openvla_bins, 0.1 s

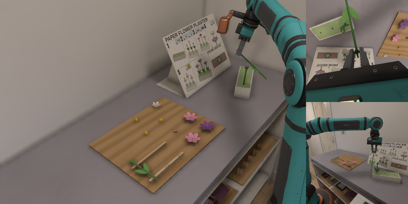R 373 -219 1309, -18 77 61, -39 51 -77, 16. Camera 819, -1 -81 -58

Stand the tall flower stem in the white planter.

141 120 135 130 124 130 24
